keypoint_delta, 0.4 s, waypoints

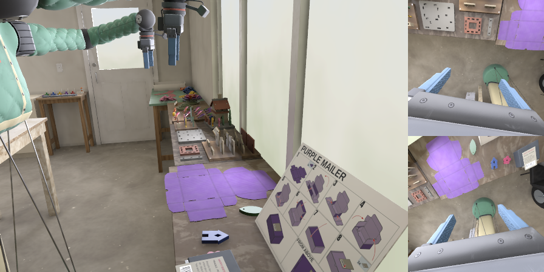R -90 31 901, -8 99 8, 0 8 -100, 96. L -271 76 1474, -2 100 3, -1 3 -100, 110. Base. Camera 560, -1 29 96, 100 4 0

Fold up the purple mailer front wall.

R486604434464422564405477642 L529547449462511540507483524 B500500501
